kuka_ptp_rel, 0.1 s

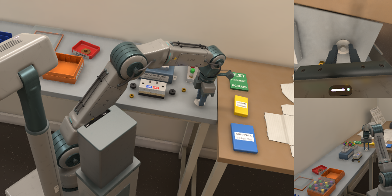R joints 105 31 -7 77 4 72 18, -130 -537 17, 0 1 -100, -76 65 0, 29. Torso joints 307. Base. Camera -530 354 931, 43 -56 -70, -73 -67 9

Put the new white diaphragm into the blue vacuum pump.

PTP_REL {A1 0.00, A2 0.01, A3 -0.01, A4 -0.07, A5 0.00, A6 0.07, A7 0.01}
GRIP(11.8)
